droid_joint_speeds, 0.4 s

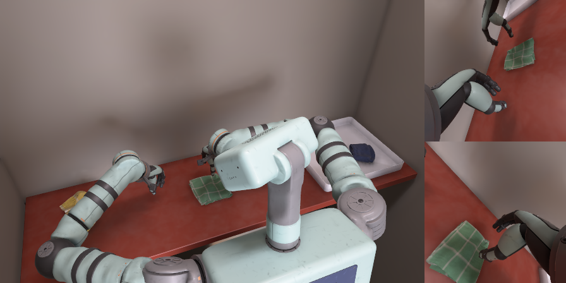R joints 98 41 -79 100 83 -94 114, 567 -25 107, 1 0 -100, 100 -1 1, 54, tips 13 6 105, 18 72 105, 3 73 105. L joints 61 63 -39 110 97 -78 32, 533 172 107, 0 0 -100, -70 71 0, 22, tips 13 -22 104, 18 -57 105, 4 -57 105. Torso joints 191. Base. Camera -274 274 947, 73 -27 -63, -35 -94 -1

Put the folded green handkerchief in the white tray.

[-0.26, -0.09, -0.05, -0.15, -0.36, 0.26, -0.19, 0.33, 0.000, 0.000, 0.000, 0.000, 0.000, 0.000, 0.000, 0.000, 0.000, 0.00, 0.00, 0.00, 0.00, 0.00, 0.00, 0.00, 0.72, 0.000, 0.000, 0.000, 0.000, 0.000, 0.000, 0.000, 0.000, 0.000, 0.000, 0.000, 0.000, 0.000]
